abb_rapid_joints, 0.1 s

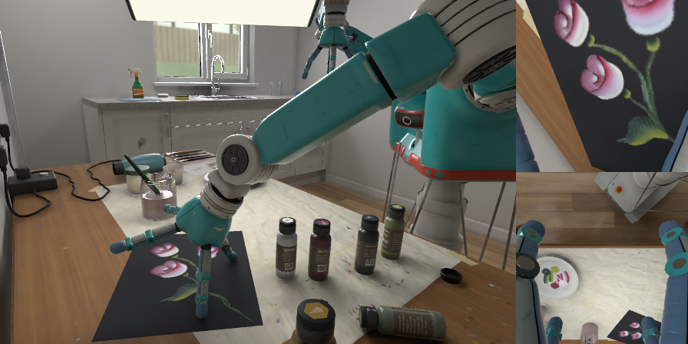R joints 115 40 -65 104 119 -98 3, 338 -44 331, 0 0 -100, 0 100 0, 126, tips 0 -73 123, 72 0 123, 0 72 123, -72 0 123. L joints 82 78 -110 81 -87 22 -114, 590 500 31, 56 -3 -83, -63 -67 -39, 126, tips 0 105 99, 104 0 100, 0 -104 100, -105 0 99. Torso joints 355. Camera 393 929 316, 15 -95 -28, -99 -16 2
T_ROB_R: MoveAbsJ [114.8,40.1,-64.8,103.8,119.1,-98.3,3.0], vmax, fine, tool0;
T_ROB_R: g_MoveTo 126.1;
T_ROB_R: Set_thumb [0.0,-72.6,123.2];
T_ROB_R: Set_index [72.4,0.0,123.3];
T_ROB_R: Set_middle [0.0,72.4,123.3];
T_ROB_R: Set_ring [-72.4,0.0,123.3];
T_ROB_L: MoveAbsJ [82.0,77.6,-109.7,81.5,-86.6,21.7,-113.7], vmax, fine, tool0;
T_ROB_L: g_MoveTo 126.1;
T_ROB_L: Set_thumb [0.0,105.1,98.7];
T_ROB_L: Set_index [104.0,0.0,100.3];
T_ROB_L: Set_middle [0.0,-104.0,100.3];
T_ROB_L: Set_ring [-105.0,0.0,98.9];
Set_torso [354.5];

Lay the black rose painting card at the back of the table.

T_ROB_R: MoveAbsJ [114.9,40.0,-64.9,103.5,119.0,-98.4,2.9], vmax, fine, tool0;
T_ROB_L: MoveAbsJ [82.2,74.6,-111.6,75.9,-92.3,21.8,-100.2], vmax, fine, tool0;
T_ROB_L: Set_thumb [0.0,106.1,97.0];
T_ROB_L: Set_index [105.3,0.0,98.8];
T_ROB_L: Set_middle [0.0,-105.3,98.8];
T_ROB_L: Set_ring [-107.4,0.0,94.8];
